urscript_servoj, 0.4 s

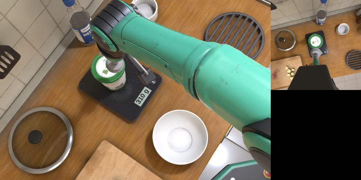R joints 53 49 3 67 0 47 0, 434 -502 233, 15 -19 -97, -80 -59 0, 40. Torso joints 913. Camera 353 -177 965, 6 -32 -95, -98 18 -12
servoj([0.9330, 0.8488, 0.0582, 1.1626, 0.0053, 0.8261, -0.0001])
rq_move(0)
set_torso([0.913])

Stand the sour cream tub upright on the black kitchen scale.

halt
